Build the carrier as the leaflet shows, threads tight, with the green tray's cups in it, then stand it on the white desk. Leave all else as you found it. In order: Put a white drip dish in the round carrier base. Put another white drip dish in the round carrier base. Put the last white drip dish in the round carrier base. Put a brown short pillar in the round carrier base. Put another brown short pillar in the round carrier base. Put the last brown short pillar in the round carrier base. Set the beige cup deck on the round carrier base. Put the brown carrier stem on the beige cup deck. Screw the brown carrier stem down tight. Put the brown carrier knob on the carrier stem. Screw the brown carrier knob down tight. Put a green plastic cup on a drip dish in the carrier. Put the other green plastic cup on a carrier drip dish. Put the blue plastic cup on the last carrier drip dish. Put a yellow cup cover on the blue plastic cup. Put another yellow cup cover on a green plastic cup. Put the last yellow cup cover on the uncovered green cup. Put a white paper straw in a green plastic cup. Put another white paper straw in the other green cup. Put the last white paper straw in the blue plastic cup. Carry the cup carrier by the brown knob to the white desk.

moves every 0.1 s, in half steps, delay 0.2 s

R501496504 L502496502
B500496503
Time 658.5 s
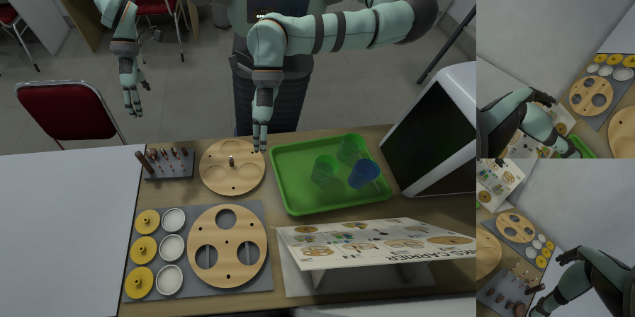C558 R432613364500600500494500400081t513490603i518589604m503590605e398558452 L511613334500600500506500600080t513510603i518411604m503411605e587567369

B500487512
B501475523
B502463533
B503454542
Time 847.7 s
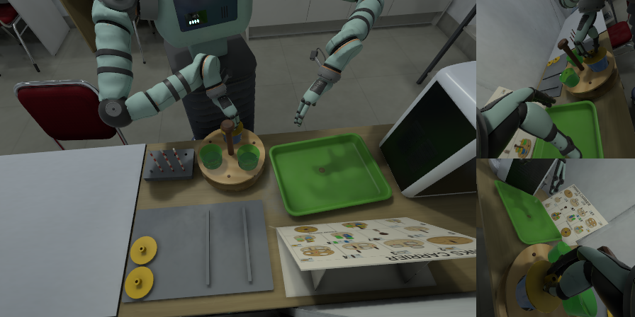C558 R490657378502600498555497416013t512525604i520550606m505551605e413617359 L550641374499600500565500576080t513510603i517412605m503410606e602590454

R498494502t500498500i500503500m500503500
R498474502t500493500i500508500m500506500
R493456503500502500500t500495500
R483462507500514500500m500504500e508506503
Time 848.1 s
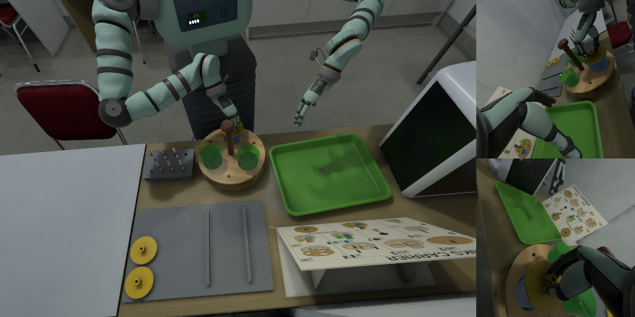C558 R490655378502600498555497416020t512523604i520554605m505556605e413617359 L550641374499600500565500576080t513510603i517412605m503410606e602590454

R470480512500528500500t501499500e503526519
R458498508500534500500i500501500e489542533
R452512499500534500500e469552546
R444518471500526502500e443524528
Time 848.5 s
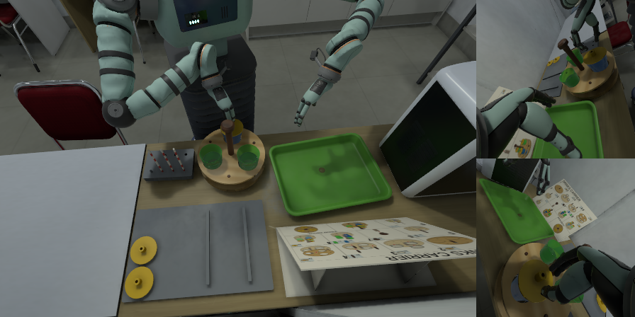C558 R485650380502600498539497408027t513519604i520559605m505560605e412622363 L551641374499600500565500576080t513510603i517412605m503410606e602589454

R440518442500518502500
R443512421
R449504409500500502500
R449498407502496500500
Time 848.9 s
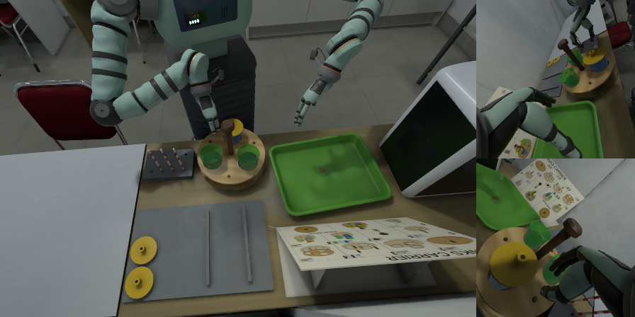C558 R472654368501600498526498403028t513519604i520559605m505560605e397619363 L550641374500600500565500576080t513510603i517412605m503410606e602590454

R449496409500494500500
R449498409500494500500
R449500409500496500500e443436505
R447502411500496498500e452442509
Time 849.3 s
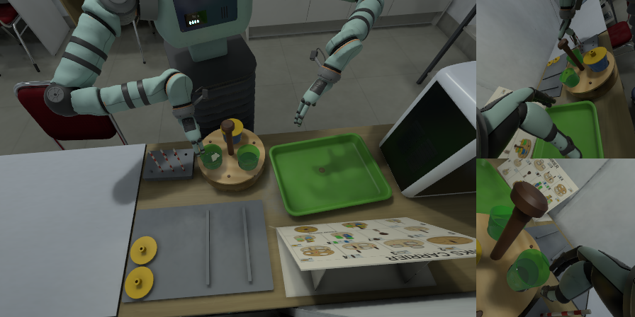C558 R461655347500600499530499404028t513519604i520559605m505560605e380602361 L550641374500600500565500576080t513510603i517412605m503410606e602590454

R447506411500496498500
R449510411500496500500
R449512411500496500500
R449518413500496500500
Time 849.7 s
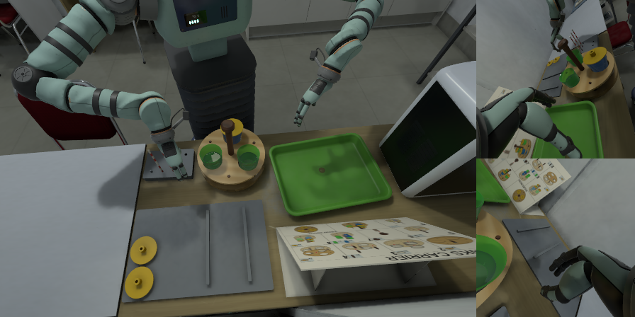C558 R450657327500600500533500405028t513519604i520559605m505560605e371592363 L550641374500600500565500576080t513510603i517412605m503410606e602590454

R449522413
R448524415498496498500
R450526415
R450530417500498500500
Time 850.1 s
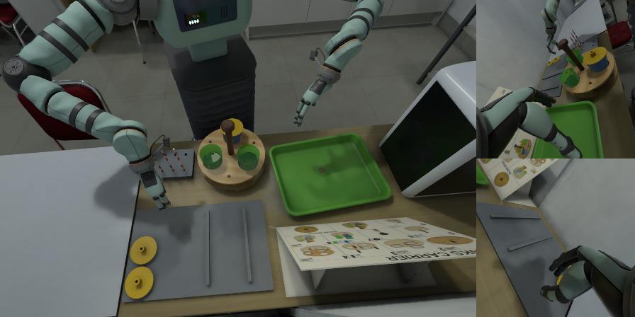C558 R438662307501600500536500407028t513519604i520559605m505560605e370590364 L550641374500600500565500576080t513510603i517412605m503410606e602589454

R452534418500496502500
R454538420500496500500
R457540427500496500500
R468536447
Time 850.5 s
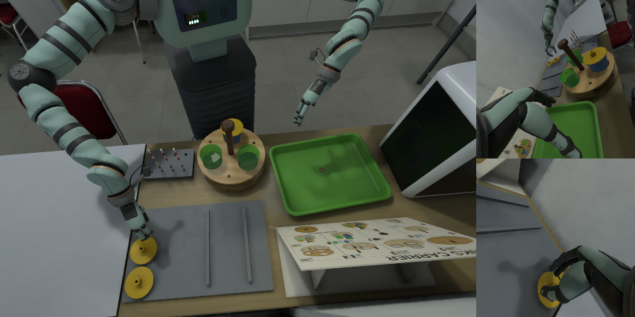C558 R427670288501600501538500408028t513519604i520559605m505560605e375592360 L550641374500600500565500576080t513510603i517412605m503410606e602589454

R481532469
R494518489e524512491
hold
R501498504
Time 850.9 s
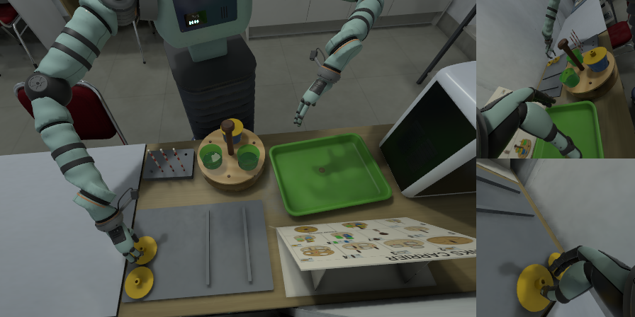C558 R422676279500600500539500408028t513519604i520559605m505560605e382596357 L550641374500600500565500576080t513510603i517412605m503410606e602589454

hold
hold
hold
R501498504
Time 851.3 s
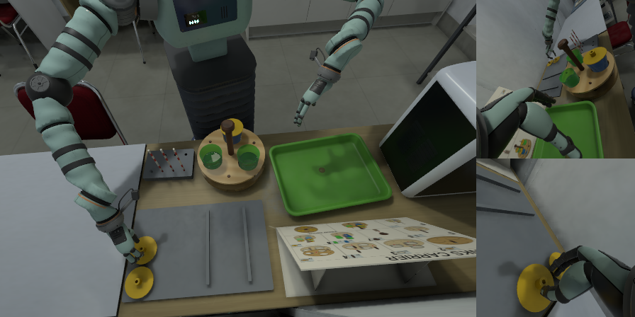C558 R422676279500600500539500408028t513519604i520559605m505560605e382595357 L550641374500600500565500576080t513510603i517412605m503410606e602589454

R503498505
hold
hold
hold
